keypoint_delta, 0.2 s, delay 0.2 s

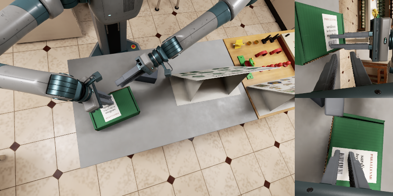R -83 674 190, 42 90 12, 40 -7 -91, 20. L -32 605 249, -77 47 -44, -40 -88 -23, 30. Base. Camera 769, 13 95 29, 99 -14 0

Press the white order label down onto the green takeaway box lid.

R476452490498501502501500494 L528458540486470491514531507 B500500500
